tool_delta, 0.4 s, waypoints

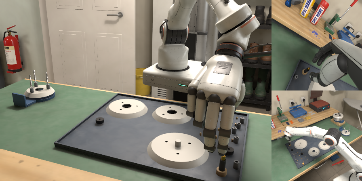R 192 345 565, -5 99 -10, -48 -11 -87, 36, tips 22 38 177, 33 95 178, 9 95 178, -14 57 94, -30 56 85. Base. Camera 1263, 0 36 93, 100 0 0

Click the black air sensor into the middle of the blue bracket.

R504499509500500500494t500506500i500495500m500495500r500500500l500500500 B500500500
